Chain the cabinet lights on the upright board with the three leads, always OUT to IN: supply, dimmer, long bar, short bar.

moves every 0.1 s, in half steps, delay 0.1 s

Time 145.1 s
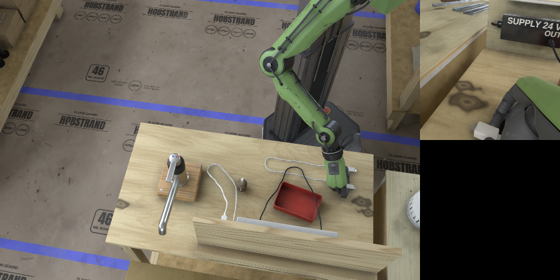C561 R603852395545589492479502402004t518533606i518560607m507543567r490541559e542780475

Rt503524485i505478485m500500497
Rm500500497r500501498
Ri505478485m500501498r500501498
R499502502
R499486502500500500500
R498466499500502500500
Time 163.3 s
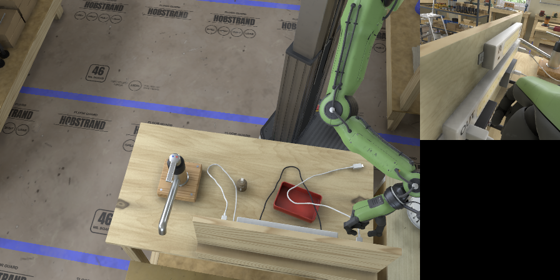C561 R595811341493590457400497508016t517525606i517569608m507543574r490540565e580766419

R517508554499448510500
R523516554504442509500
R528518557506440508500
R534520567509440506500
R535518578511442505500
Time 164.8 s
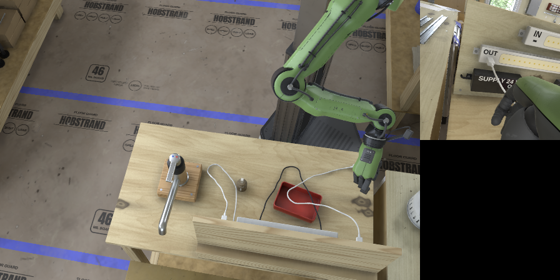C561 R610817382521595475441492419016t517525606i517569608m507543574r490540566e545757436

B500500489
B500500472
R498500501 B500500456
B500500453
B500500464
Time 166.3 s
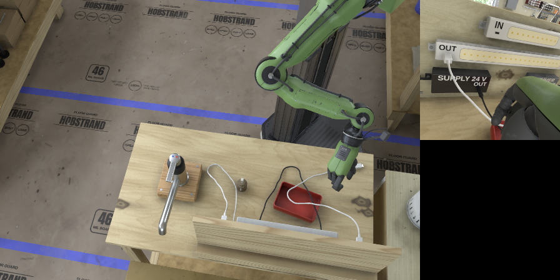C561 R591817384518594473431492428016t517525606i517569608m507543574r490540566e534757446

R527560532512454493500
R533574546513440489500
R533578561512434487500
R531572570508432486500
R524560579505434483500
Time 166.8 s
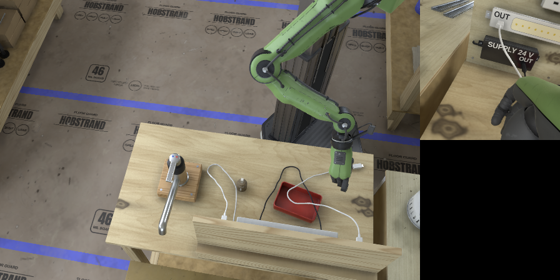C561 R599834395533594495472505404016t517525606i517569608m507543574r490540566e531758453

R518546581501438482500
R509530567498454485500
R503516544497470489500
R500506523
R500500508501496498500
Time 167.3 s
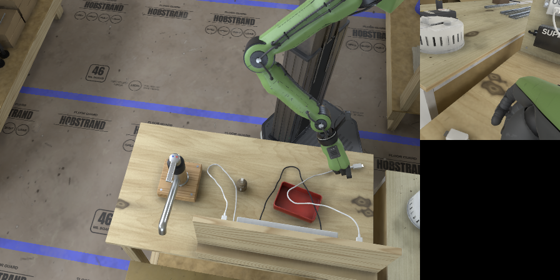C561 R602843411543590510513505401016t517525606i517569608m507543574r490540566e527758464

hold
hold
R514504502496500499500
R531510502494502498500
R545520504494504498500
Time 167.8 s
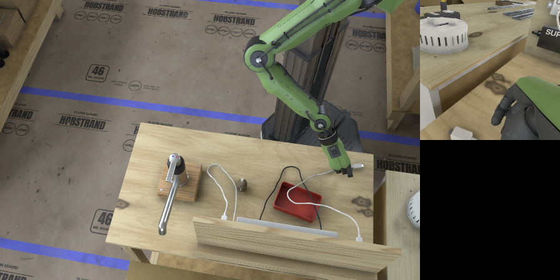C561 R603843412544589510515504401016t517525606i517569608m507543574r490540566e527759465

R548528505494504498500
R534530503497504497500
R512526501
R500520500
R498514499500500500500
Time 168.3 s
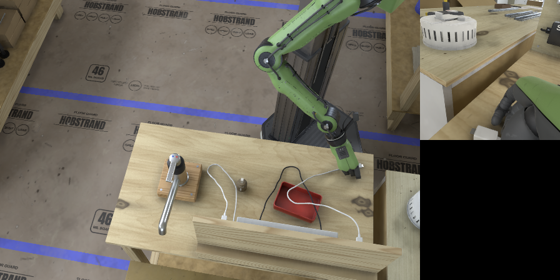C561 R612850413546589505512500401016t517525606i517569608m507543574r490540566e536772475

R500508500
hold
Ri500499500
Rt500500501
hold
R499504502
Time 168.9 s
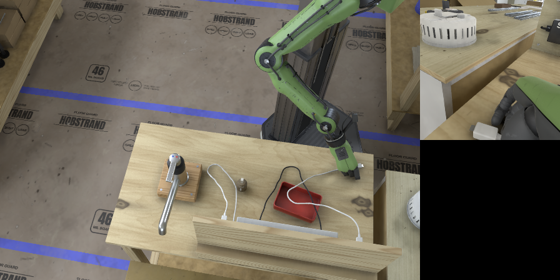C561 R612851413546589505512500401015t517526606i517568608m507543574r490540566e538773475

R499506502t500503501i500496500
Rt500504500i500495500
hold
Ri501495500
Rt500502501
Rt499502501i500496501
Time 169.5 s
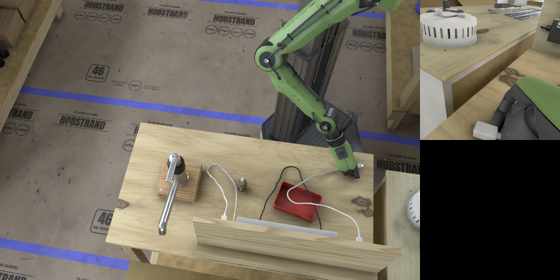C561 R612852413546589505512500401008t518530606i518563607m507543574r490540566e538773476

Rt499503501i500496501
Rt499504500i500495500
Rt499500499i500499499
Rt500502498i501497498m500500498r500501498
Rm500500497r500500497
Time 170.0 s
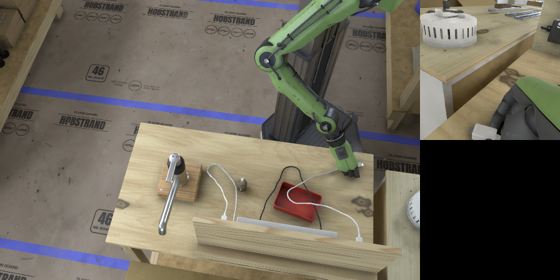C561 R612852413546589505512500401005t518531606i518559607m507543574r490540566e538773476

Rt500504499m500500497r500500497
Rm500500497r500500497
hold
Rt499502499i500496499m500500497r500500497
Rt499504498i500494498m500500497r500501497
Rt500512494i502487493r500501498
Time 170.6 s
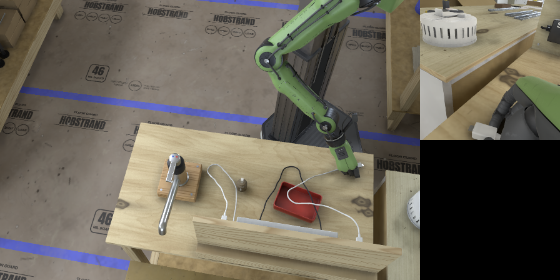C561 R612852413546589505512500401004t519533606i519560607m507543569r490541561e538773476

Rt501520488i504480487m500501498r500501499
Rt502523486i505478485m500501498r500501498
Rt502524485i505477484m500501497
Rr500501498
hold
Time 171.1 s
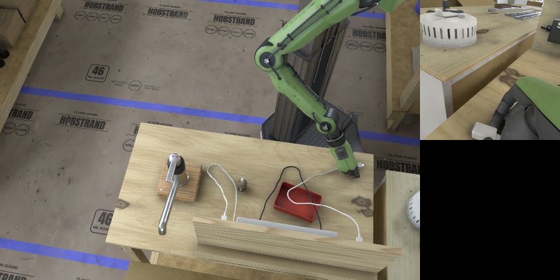C561 R612852413546589505512500401004t519533606i519559608m507545565r490542557e538773476

Rt501519489i504482489
R499502502t500507497i501493497
R499500502t500499500i500501500m500500501r500500501
Rt500497500i500502500
R499498502t500496501i500504500
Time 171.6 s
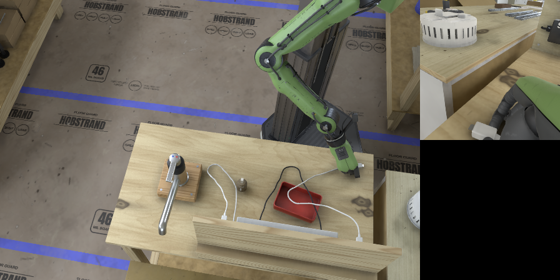C561 R612851413546589505512500401004t519533607i518559608m507545564r490543557e538773476

Rt500495500i500504500
R500498500499500502500t500497500i500505500m500500501r500499501
R498500499499498510500t499499499i499503500m500499505r500498504
R500500500498496516500m500500506r500498506
R502504501499498512500m500500506r500499506
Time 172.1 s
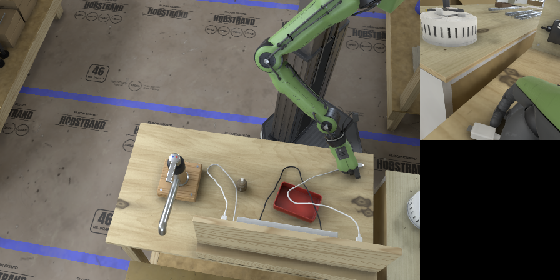C561 R612851413543590505512500401013t519527607i518565608m507544566r490542559e538773475

R502508501t499501500m500500505r500499504
Rr500500503
R498508501
Rt499505501i500496501
hold
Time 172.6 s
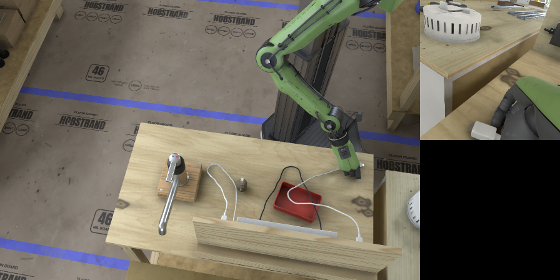C561 R612852413538592505513500401012t518528606i517566607m507544574r490540566e539774476

Ri500496500
Ri501495500
Ri501495500
Rt499499500i500500501
Rt499499499i500499499r500500499
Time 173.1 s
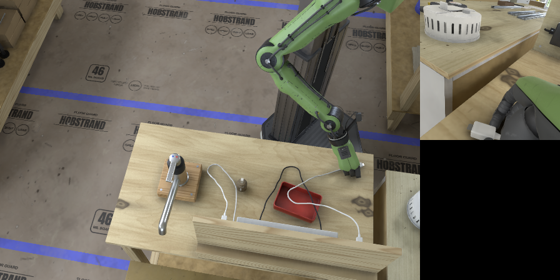C561 R612852413538592505513500401005t519532606i518561608m507544574r490541566e539774476

Rt499501499i500498499m500500497r500500497
hold
Rt499503500i500497500m500500497r500500497
Rm500500497r500500497
hold
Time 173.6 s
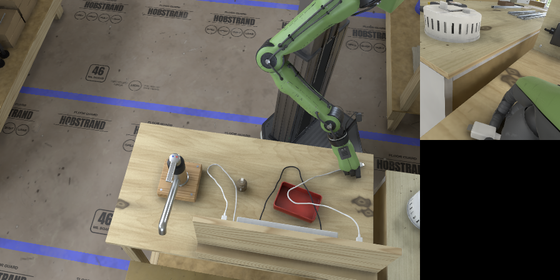C561 R612852413538592505513500401005t518532605i518560607m507544571r490541563e539774476

Rt500503499m500500497r500500497
Rt500509496i501491496m500500497r500501498
Rt501517491i503484491
Rt502523486i505478486m500500498r500501498
Rm500501498r500501498
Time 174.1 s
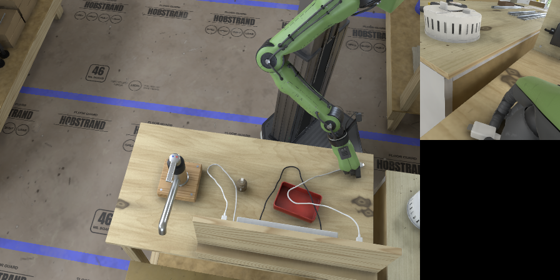C561 R612852413538592505513500401004t519533606i519560607m507544566r490542559e539774476

Rt502524485i504478485m500501498r500501498
Rm500501498r500501498
hold
R498496501
R501476498500500500500
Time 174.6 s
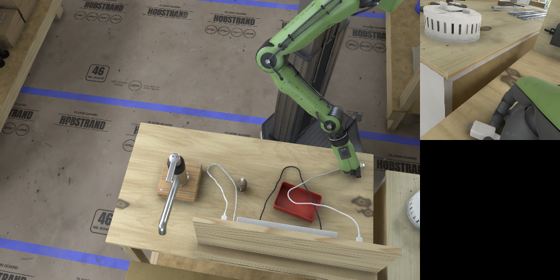C561 R612852413538592505513500401004t519533606i519560608m507545563r490543556e539774476

R494454484504508499500t501522486i504479486m500500499
R477442463510526503500t501518489i504482489m500500498r500501499
R463442445511542505500t500514492i503486492r500501498
R457446437509550506500t500513493i503488493r500501499
R457450435503552505500t500515491i503485491
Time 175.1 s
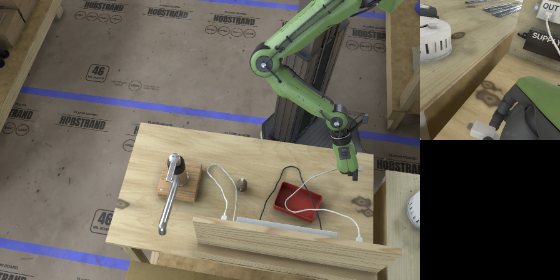C561 R606839404537593503492506401004t519533607i518560608m507545562r490544554e533766465

R460448433497554503500t500517490i503483489m500500501r500500501
R459446435493554502500t501519489i501481487
R461444436489552501500t502522487i502479485
R463446438487552503500t503524485i504477483
R462450442485552502500
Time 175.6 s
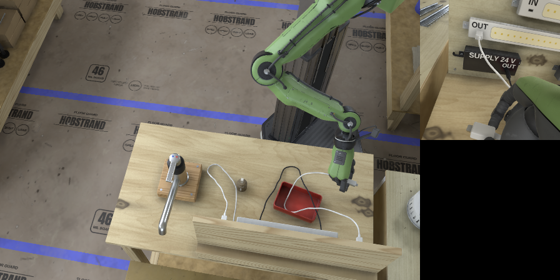C561 R595826387531593482447501416004t518534606i519560609m507545562r490544555e531756450

R463454447485552502500r500499500
R461456450485552502500
R460458450485552502500
R458458447486552505500
R457458443486552505500t503522486i505478484
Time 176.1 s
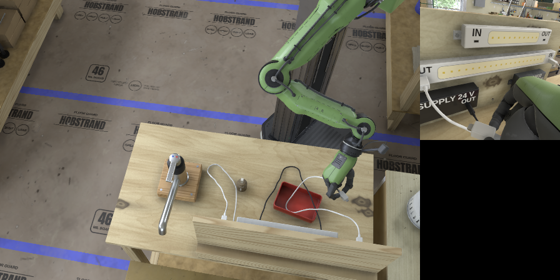C561 R585814372515590458414491450004t518533607i518560609m507545562r490543555e537758443

R456456439486552505500t503523485
R454452438488552505500t503522486
R453450442491552504500t502523485
R459456452493546502500t502524484i505477482
R471468469496534501500i505477483
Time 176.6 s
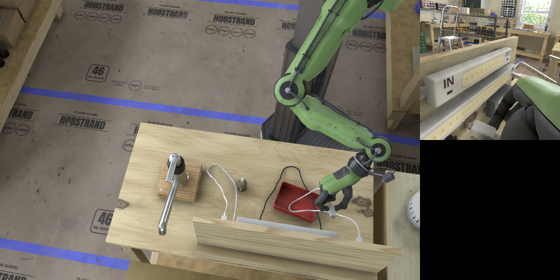C561 R573802356489585449401485496004t519533607i518560608m507545562r490543555e548762433

R483480485496520499500t502522486i505479484
Rt502518489i504482487m500500499r500501499
Rt501514492i503486491m500501498
R498498501t500511494i502489493m500500499
hold
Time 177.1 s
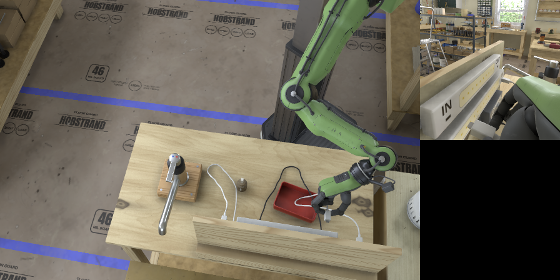C561 R570799353483584449401486509004t519533607i518559608m507546561r490544554e553762429

Rm500499501r500500501
R500500500502500501500
R498498491506502502500t500509496i502491495
R498498483512504501500t500508496
R498498477516504500500t500507497i502492496
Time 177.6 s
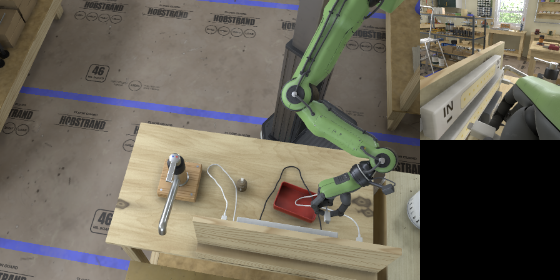C561 R569799352482585451402485509004t519533607i518559608m507545562r490544555e554762428

R498498477519504499500i501493496m500500501
R497498479513504499500t500506497r500499500
R498498485
R498498493500500500500i501494496
hold
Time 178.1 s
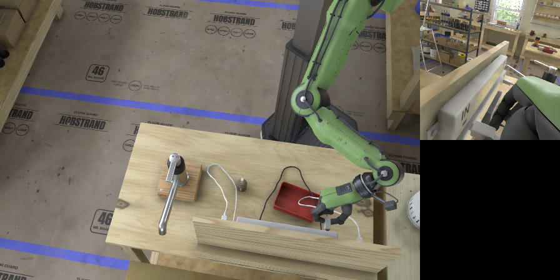C561 R569799347482590461402485510004t519533607i518559608m507545563r490543555e560762424

R500500500500500500500
Rt500505498
Ri501494497
R499498498
R498498493
R498498493
